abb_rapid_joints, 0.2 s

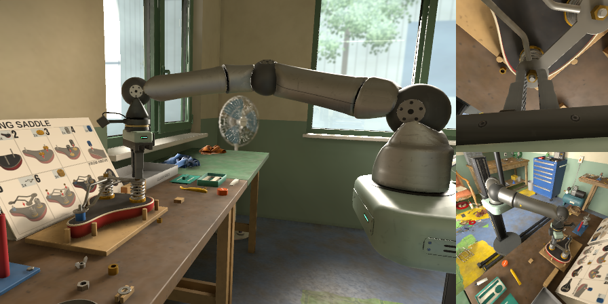R joints 29 75 70 64 -67 79 160, 708 -2 126, 0 0 -100, 76 -64 0, 13. Torso joints 549. Base. Camera 270 707 313, 24 -96 -15, -97 -25 3
MoveAbsJ [29.1,75.2,69.6,63.8,-67.2,79.0,159.9], vmax, fine, tool0;
g_MoveTo 13.5;
Set_torso [548.9];
Set_base [0.0,0.0,0.0];

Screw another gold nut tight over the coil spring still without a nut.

MoveAbsJ [29.1,75.2,69.5,63.8,-67.2,78.9,160.7], vmax, fine, tool0;
g_MoveTo 8.5;
Set_base [0.0,0.2,0.0];
